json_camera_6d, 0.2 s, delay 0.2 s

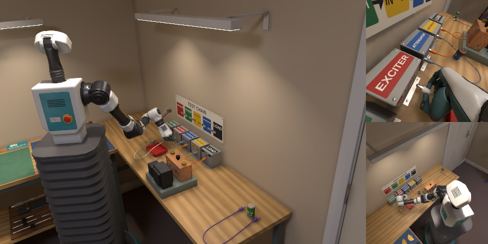R -82 127 2046, 23 70 67, 52 50 -70, 3, tips 18 34 106, 18 58 108, 7 45 63, -10 43 55, -23 42 50. Base. Camera 997, -6 -91 -41
{"arm": {"position": [-0.082, 0.127, 2.046], "rotation": [0.824, -0.508, 0.252, 0.519, 0.496, -0.696], "gripper": 0.003, "thumb": [0.018, 0.034, 0.106], "index": [0.018, 0.058, 0.108], "middle": [0.007, 0.045, 0.063], "ring": [-0.010, 0.043, 0.055], "little": [-0.023, 0.042, 0.050]}, "base": [0.000, 0.000, 0.000]}

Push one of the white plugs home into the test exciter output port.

{"arm": {"position": [-0.074, 0.123, 2.052], "rotation": [0.778, -0.537, 0.328, 0.598, 0.470, -0.649], "gripper": 0.000, "thumb": [0.019, 0.039, 0.104], "index": [0.019, 0.053, 0.105], "middle": [0.007, 0.045, 0.063], "ring": [-0.011, 0.043, 0.055], "little": [-0.022, 0.041, 0.050]}, "base": [0.000, 0.000, 0.000]}
